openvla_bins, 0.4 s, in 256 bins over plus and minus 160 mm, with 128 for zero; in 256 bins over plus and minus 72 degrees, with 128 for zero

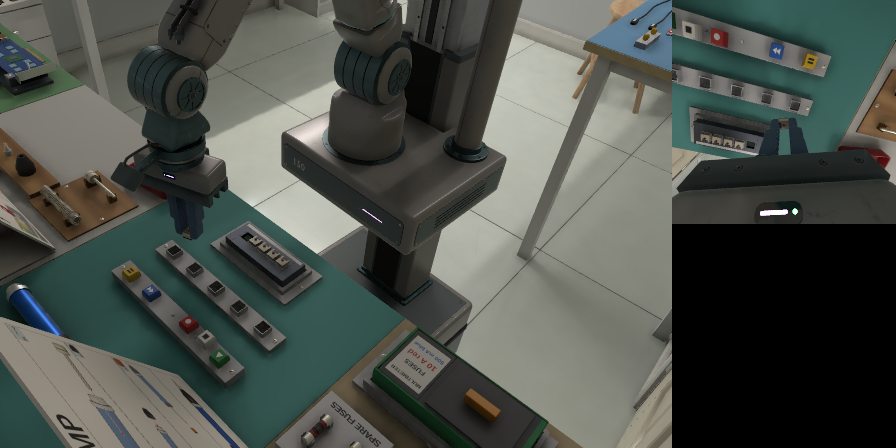R -208 3 792, -7 74 67, -92 -31 24, 13. Camera 610, 7 -74 -67

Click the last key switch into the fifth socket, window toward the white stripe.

163 122 135 133 78 83 16
